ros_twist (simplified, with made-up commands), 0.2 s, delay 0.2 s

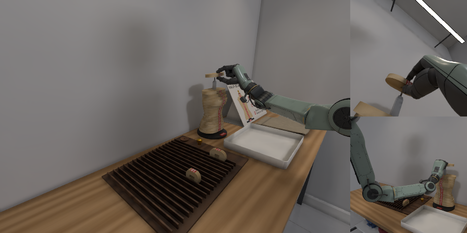R 621 -308 351, 98 -18 -7, 6 -5 100, 1, tips 20 42 149, 23 71 150, 8 54 76, -13 52 67. Camera 285 552 416, 57 -76 -31, -81 -59 -2

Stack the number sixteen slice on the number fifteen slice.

twist: {linear: {x: 0.000, y: -0.001, z: -0.058}, angular: {x: 0.00, y: -0.03, z: 0.00}}
gripper: {position: 0.000}
thumb: {thumb_x: 0.000, thumb_y: 0.000, thumb_z: 0.000}
index: {index_x: 0.000, index_y: 0.000, index_z: 0.000}
middle: {middle_x: 0.000, middle_y: 0.000, middle_z: 0.000}
ring: {ring_x: 0.000, ring_y: 0.000, ring_z: 0.000}
